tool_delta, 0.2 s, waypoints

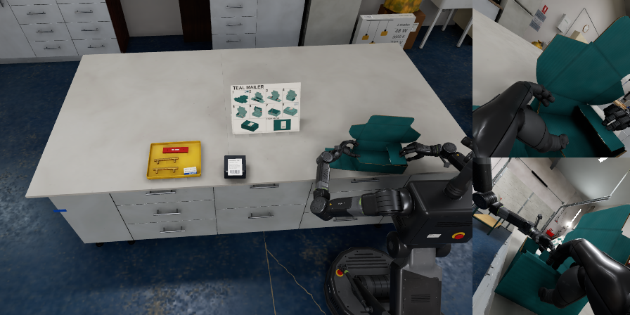R 939 1393 1190, -71 70 7, -70 -71 7, 41, tips 15 18 125, 23 74 125, 6 73 125, -10 40 66, -21 39 60. L 684 1382 1231, 97 24 -8, -11 10 -99, 63, tips 19 -9 125, 24 -87 126, 8 -86 125, -10 -40 66, -21 -39 60. Base. Camera 1466, 0 76 65, 100 0 0

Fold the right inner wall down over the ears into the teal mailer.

R499496503501500501495t500500500i500499500m499492498l500500500 L492501502500500499460t498473496i499515499m498515498r500500497l501500498 B500500500
